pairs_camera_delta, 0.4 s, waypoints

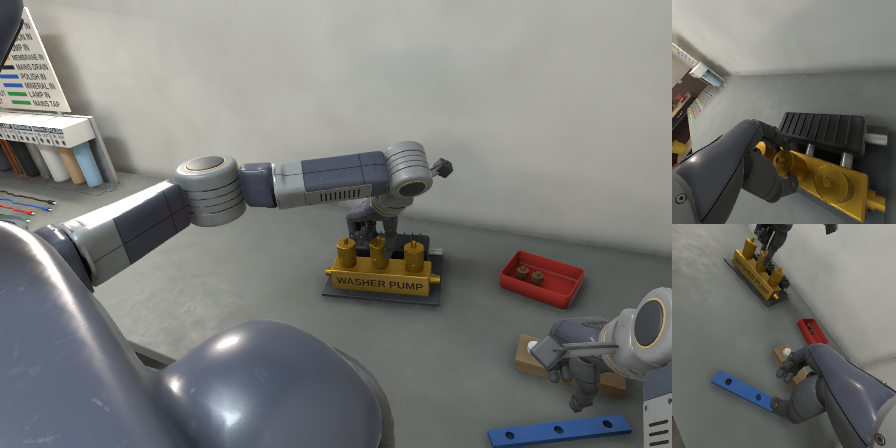R 301 211 561, 11 85 51, 0 -52 86, 28, tips 15 26 125, 24 68 126, 7 69 126, -10 41 66, -22 39 59. L 86 44 861, 11 85 51, 52 39 -76, 35, tips 15 -22 124, 24 -71 125, 7 -71 125, -9 -40 66, -21 -39 59. Base. Camera 594, -11 -85 -51

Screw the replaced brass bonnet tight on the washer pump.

R: position x=+0 y=+0 z=+0 thumb thumb_x=+0 thumb_y=+0 thumb_z=+0 index index_x=+0 index_y=+0 index_z=+0 middle middle_x=+0 middle_y=+0 middle_z=+0 ring ring_x=+0 ring_y=+0 ring_z=+0 little little_x=+0 little_y=+0 little_z=+0 | L: position x=-1 y=+1 z=+0 rotation rx=+1.5 ry=+11.4 rz=+7.0 grip=-19 thumb thumb_x=+3 thumb_y=-27 thumb_z=-9 index index_x=-2 index_y=+12 index_z=-2 middle middle_x=-1 middle_y=+13 middle_z=-5 ring ring_x=+0 ring_y=+0 ring_z=-3 little little_x=+0 little_y=+0 little_z=-3 | base forward=+0 left=+0 turn_left=+0.0
